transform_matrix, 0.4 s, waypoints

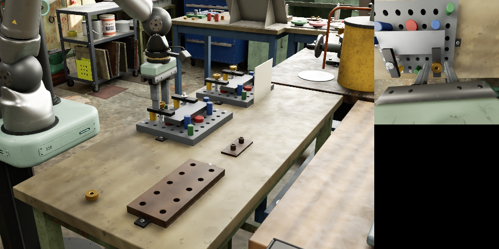R 395 184 80, 0 0 -100, 7 -100 0, 37. Base. Camera 1055 -666 483, -51 76 -40, 83 55 -2
matrix: 0.998 0.068 0.001 0.395 0.068 -0.998 0.002 0.184 0.001 -0.002 -1.000 0.080; gripper: 0.037
base: 0.000 0.000 0.000

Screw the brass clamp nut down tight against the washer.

matrix: 0.568 0.823 0.005 0.396 0.823 -0.568 -0.003 0.184 0.001 0.006 -1.000 0.080
